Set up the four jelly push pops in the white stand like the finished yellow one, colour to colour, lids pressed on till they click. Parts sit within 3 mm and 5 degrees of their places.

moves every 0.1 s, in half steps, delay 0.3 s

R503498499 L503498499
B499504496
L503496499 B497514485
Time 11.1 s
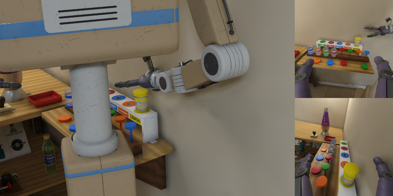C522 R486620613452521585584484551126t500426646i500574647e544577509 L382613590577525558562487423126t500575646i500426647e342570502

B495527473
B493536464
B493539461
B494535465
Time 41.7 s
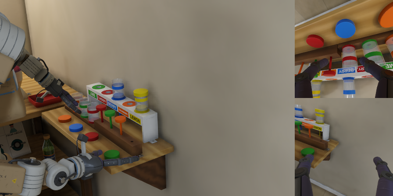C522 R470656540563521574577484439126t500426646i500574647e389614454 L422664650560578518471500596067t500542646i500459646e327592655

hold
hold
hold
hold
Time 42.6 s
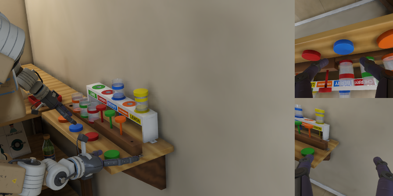C522 R470657541564521574577484439126t500426646i500574647e390614454 L419673650559578521466500594067t500542646i500459646e327596652

L501514498
L499506497
hold
hold
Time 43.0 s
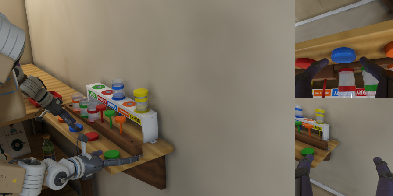C522 R470657541564521574577484439126t500426646i500574647e389614454 L421680651559578521466500594067t500542646i500459646e329599650

hold
Lt500495500i500505500
hold
Lt500495500i500505500
Lt500495500i500505500
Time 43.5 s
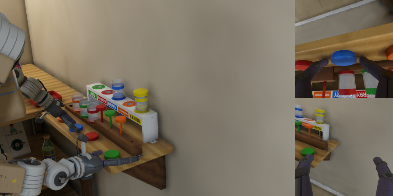C522 R470657540564521574577484439126t500426646i500574647e390614454 L421681651559578521466500594066t500542646i500459646e330600650

Lt500495500i500505500
Lt500495500i500505500
Lt500495500i500505500
Lt500496499i500507499
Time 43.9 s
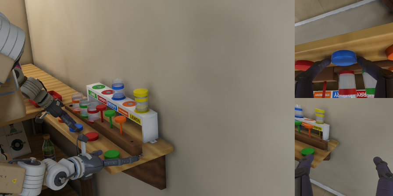C522 R470657540564521574577484439126t500426646i500574647e390614454 L421681651559578521466500594054t500535646i500465646e330600650

Lt500491498i500514497
Lt500487497i500521495
L500486500
L500464500500502500500t500486497i500521495
L501438498500506500500
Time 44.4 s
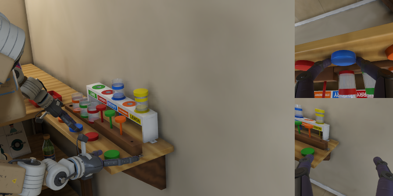C522 R470657540564521574577484439126t500426646i500574647e390614454 L421681651559578521466500594050t500533646i500467646e330600650

L505416498501510498500
L511404500500516500500
L519394501500520500500
L530392501500524500500e522444535
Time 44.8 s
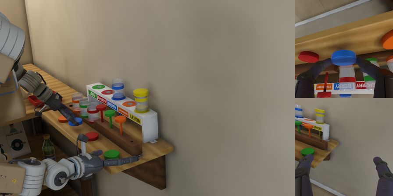C522 R470657541564521574577484439126t500426646i500574647e389614454 L421670650560578519470500595049t500533646i500468646e327594654

L543394500500526500500
L559402503499526502500
L573414506499528502500
L585426515499528502500
